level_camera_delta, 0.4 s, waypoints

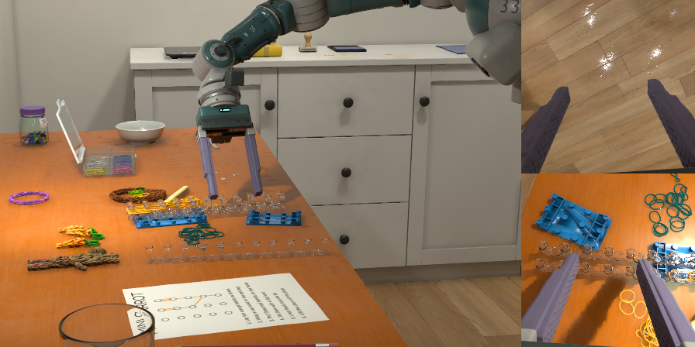R -38 360 1293, 17 79 -60, -96 0 -28, 59. L 492 356 958, -5 100 -1, 25 2 97, 80. Camera 396, 0 25 97, 100 0 0

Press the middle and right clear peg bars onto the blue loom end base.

R500502500500499500487
